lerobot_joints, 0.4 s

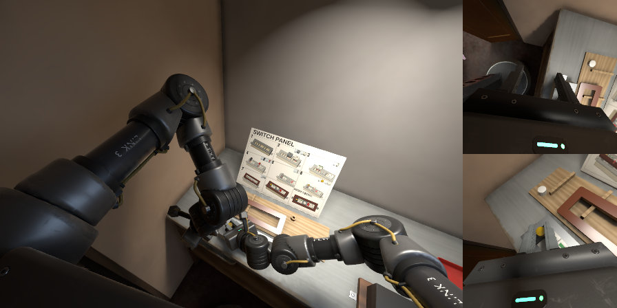R joints 56 5 -123 92 16 -49 -101, 441 117 74, 54 57 -62, 72 -69 -1, 18. L joints 94 -1 -133 133 -73 -16 116, 331 206 184, 9 34 -94, 97 -24 0, 64. Torso joints 935. Base. Camera 129 22 794, 68 20 -70, 28 -96 0
{"right_j1.pos": 55.7, "right_j2.pos": 5.1, "right_j3.pos": -123.0, "right_j4.pos": 91.5, "right_j5.pos": 15.7, "right_j6.pos": -49.2, "right_j7.pos": -101.4, "right_grip.pos": 16, "left_j1.pos": 94.2, "left_j2.pos": -0.6, "left_j3.pos": -133.4, "left_j4.pos": 132.7, "left_j5.pos": -72.9, "left_j6.pos": -16.2, "left_j7.pos": 116.4, "left_grip.pos": 58, "t1.pos": 935.1, "forward.pos": 0.0, "left.pos": 0.0, "turn_left.pos": 0.0}

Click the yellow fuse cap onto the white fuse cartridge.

{"right_j1.pos": 55.7, "right_j2.pos": 5.0, "right_j3.pos": -122.8, "right_j4.pos": 91.5, "right_j5.pos": 15.5, "right_j6.pos": -49.2, "right_j7.pos": -101.2, "right_grip.pos": 33, "left_j1.pos": 94.2, "left_j2.pos": -0.6, "left_j3.pos": -133.4, "left_j4.pos": 132.6, "left_j5.pos": -72.9, "left_j6.pos": -16.3, "left_j7.pos": 116.4, "left_grip.pos": 58, "t1.pos": 935.2, "forward.pos": 0.1, "left.pos": 0.0, "turn_left.pos": 0.0}
